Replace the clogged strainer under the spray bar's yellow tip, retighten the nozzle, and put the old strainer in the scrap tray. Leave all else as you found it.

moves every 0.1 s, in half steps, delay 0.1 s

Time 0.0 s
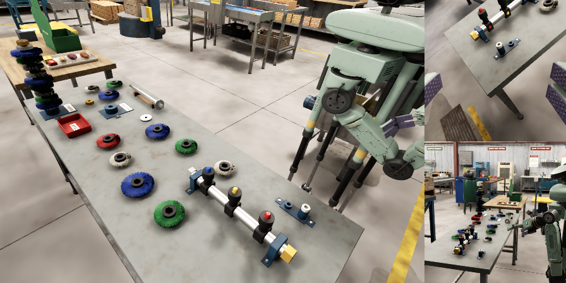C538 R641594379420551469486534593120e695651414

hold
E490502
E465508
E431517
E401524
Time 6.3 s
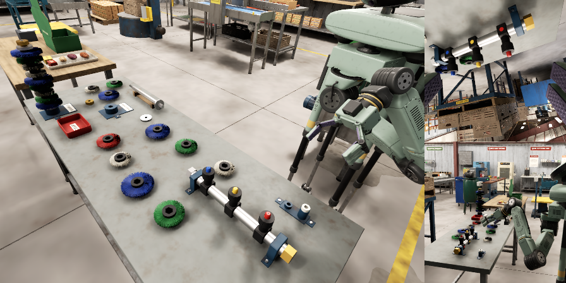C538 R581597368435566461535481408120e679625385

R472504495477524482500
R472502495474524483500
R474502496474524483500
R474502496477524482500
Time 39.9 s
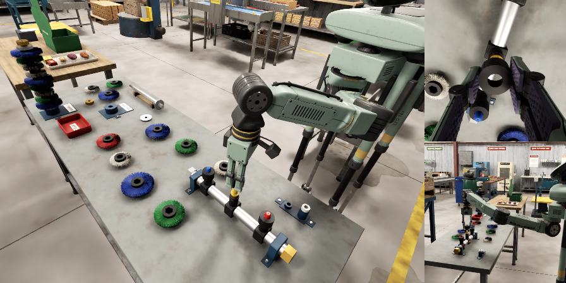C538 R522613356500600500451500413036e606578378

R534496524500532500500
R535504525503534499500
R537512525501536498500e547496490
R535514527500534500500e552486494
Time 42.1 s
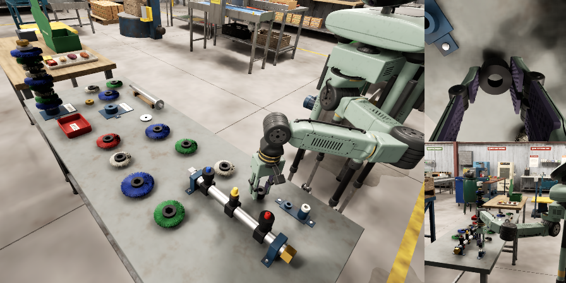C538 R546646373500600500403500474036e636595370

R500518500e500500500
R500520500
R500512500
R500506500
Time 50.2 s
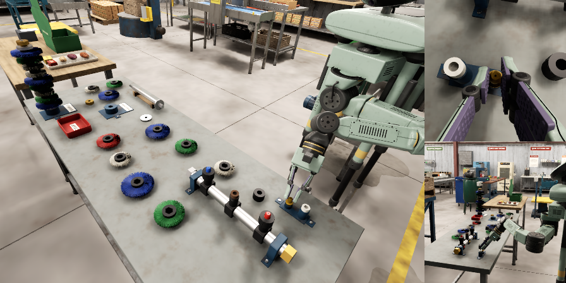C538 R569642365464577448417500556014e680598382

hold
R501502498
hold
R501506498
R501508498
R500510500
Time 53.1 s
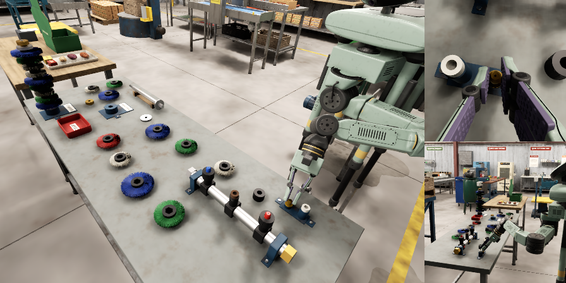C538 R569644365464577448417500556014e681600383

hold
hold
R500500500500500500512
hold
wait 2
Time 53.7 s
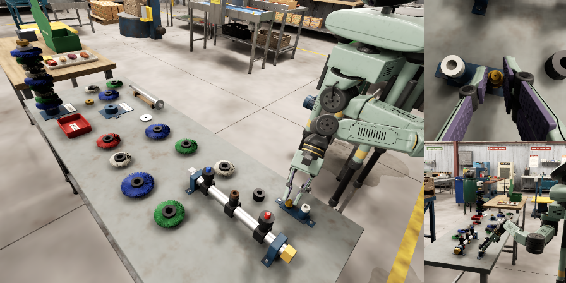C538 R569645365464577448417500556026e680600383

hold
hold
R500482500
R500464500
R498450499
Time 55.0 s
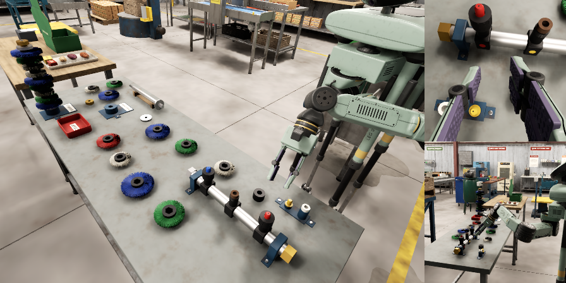C538 R551619361460577451422500563036e664586376

R402478481499514502500
R409490481499512502500
R419504483497512501500
R446522490497508501500e459506495
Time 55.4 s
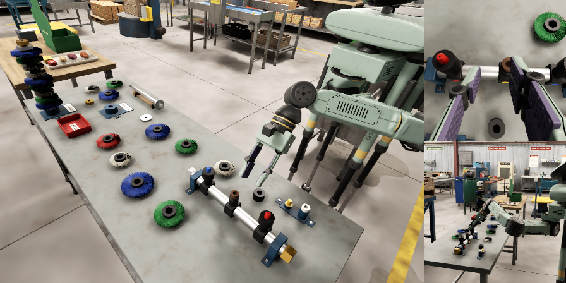C538 R530614358455577455429500570036e646584372

R476530495e486510497
R494520498
hold
hold
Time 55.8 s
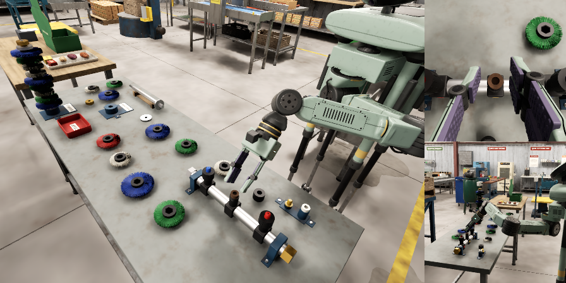C538 R523619356453576456431500573036e640586371

hold
R500514500
R500526500
R500526500
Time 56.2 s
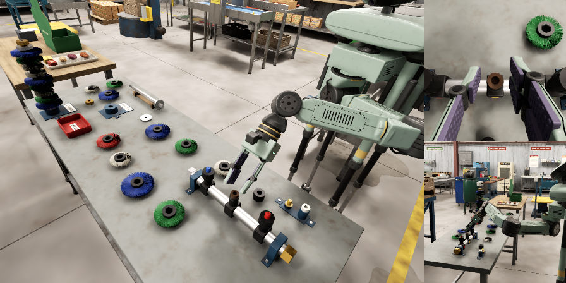C538 R523620356453576456431500573036e640586371

R500520500
R500518500
R500518500500502500482
R500512500
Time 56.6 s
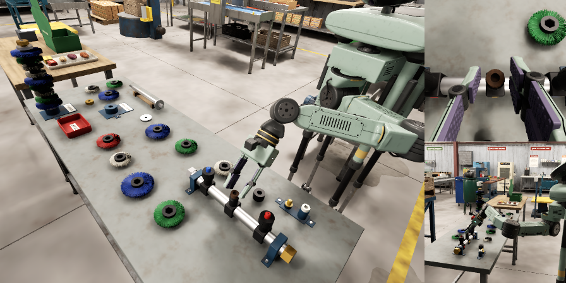C538 R523625356453576456431500573036e640589371

R500508500
hold
hold
R500488500
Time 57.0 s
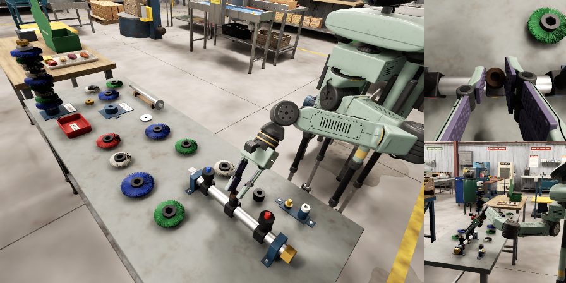C538 R523626356453576456432500573023e641590371

R500472500500500500493
R500460500500500500504
R500460500
R500458500
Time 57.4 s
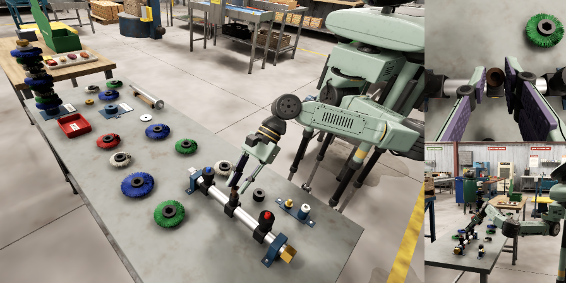C538 R523620356453576456432500573023e641588371

R504458500500498500500
R522468498500496500500e517476507
R546478497500492500500
R572496496500488500500
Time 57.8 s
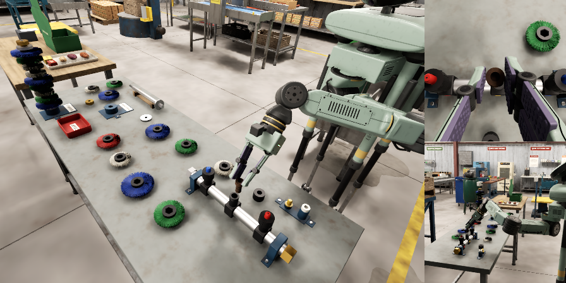C538 R526613356454576455430500572023e641584372

R586516495500486500500
R588538496500486500500
R581552495501488498500
R562564496501490498500e558528512
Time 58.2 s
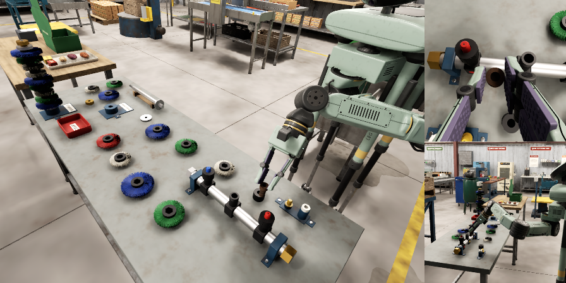C538 R544617355458576450424500565023e656586374

R546574497503492499500e541530510
R527574498
R515572500500498500500
R506558500
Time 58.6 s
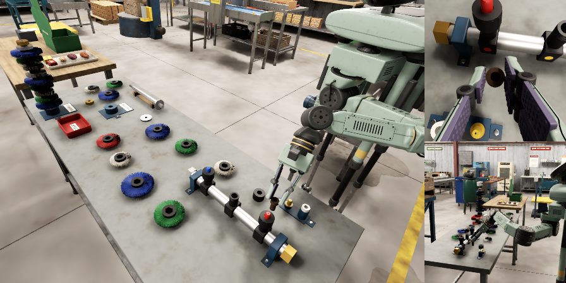C538 R553632354460577449421500561023e666593376

R502540501
R500520500
hold
hold
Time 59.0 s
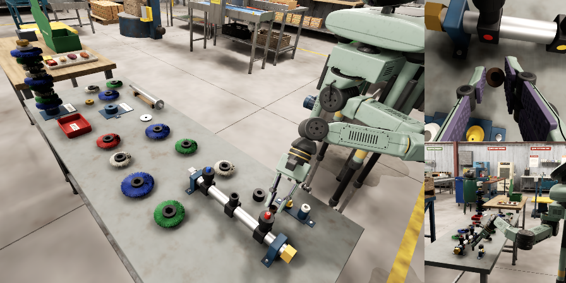C538 R553640354461576449421500561023e667598376

hold
R500500500
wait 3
R499504502
R499508502
R500512500
R500512500
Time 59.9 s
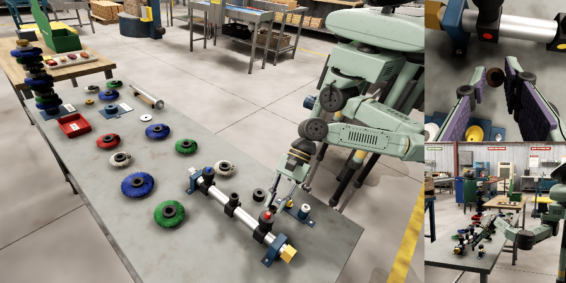C538 R553641355461576449421500561023e667599376

R500510500
R500508500
R500500500
hold
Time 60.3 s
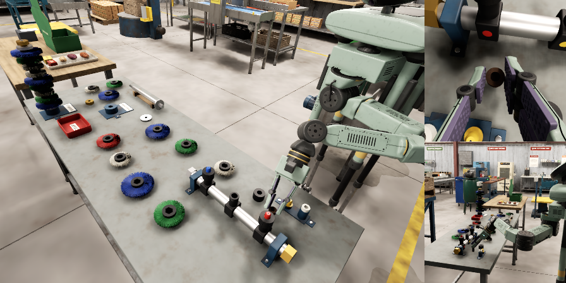C538 R553642355460576448421500561023e667599376

hold
hold
hold
hold
R500500500500500500511
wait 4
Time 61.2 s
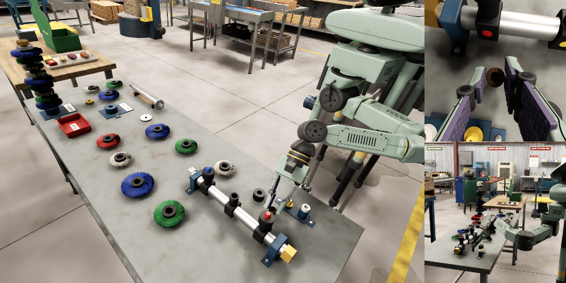C538 R553642355461576449421500561023e667599376

hold
hold
hold
hold
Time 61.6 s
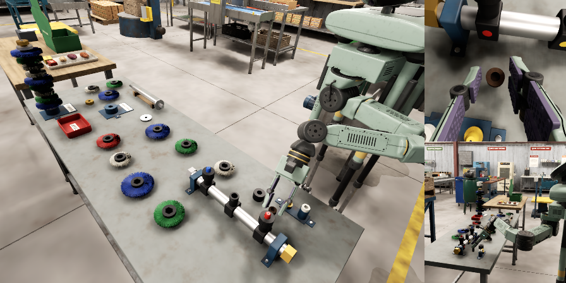C538 R553642355461576449421500561034e667599376

hold
R500482500
R503466499
R511454500500498500500
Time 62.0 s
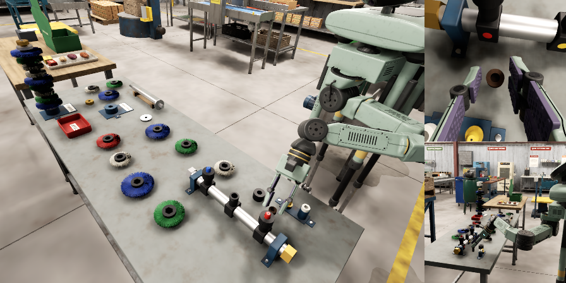C538 R553638355461576449421500561034e667597376

R525452501500494500503
R556460505500490500503
R583472507501486498500
R597486506501482498500
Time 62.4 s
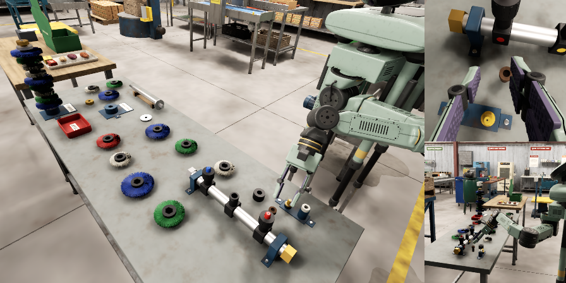C538 R562631355463576447418500557037e672594378

R586500506503484499500
R561514504503488499500
R532522502500494500500e528508517
R513518501500496500500e514502508
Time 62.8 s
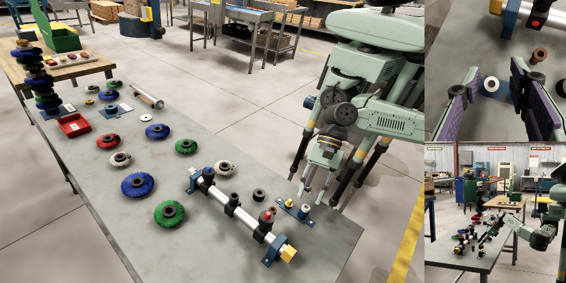C538 R577631356469577444412500548037e685595386

R504508500
hold
hold
R500512500
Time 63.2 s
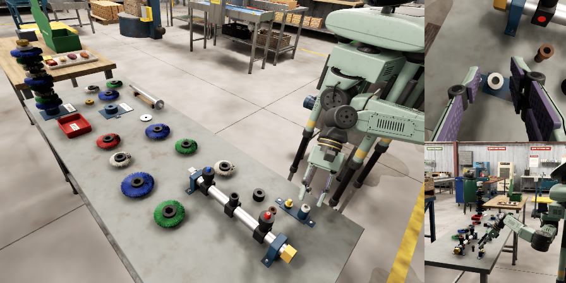C538 R578633356470577444412500547037e687595387

R500522500
R500524500
R500520500
R500518500
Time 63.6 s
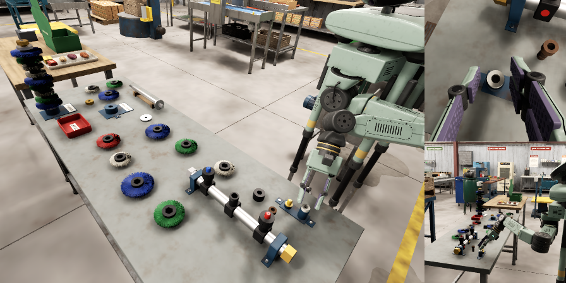C538 R578637356470577444412500547037e687597387

R499518502500500500481
R499512502
R500506500
hold
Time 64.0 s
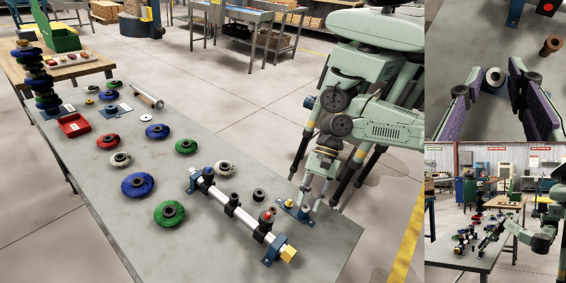C538 R578640356470577444412500547024e687599387

hold
hold
hold
R500500500501500498495
hold
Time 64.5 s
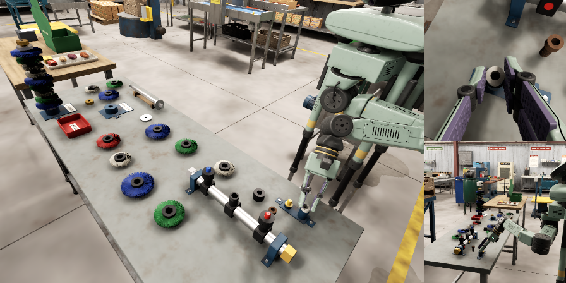C538 R578640356470577444412500547021e687599387

hold
R500486500
R500470500
R500460500
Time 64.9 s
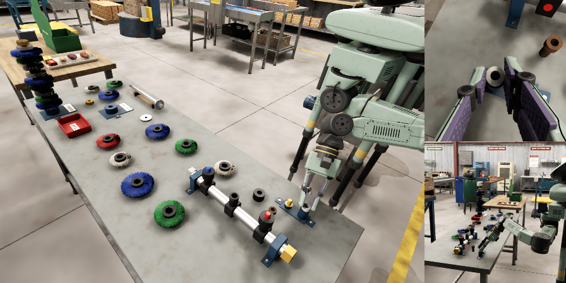C538 R578638356470577444412500547021e687598387

R500458500
R498454499
R492450499499502502500
R473446498500506500500
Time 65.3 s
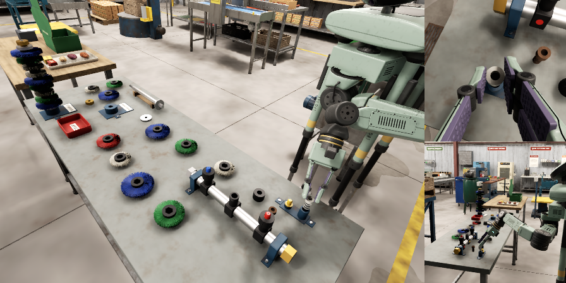C538 R578627356470577444412500548021e686592387

R451444500500508500500
R429450500500512500500e439464470
R412456500497514501500e427466467
R402464498497516501500e419474466
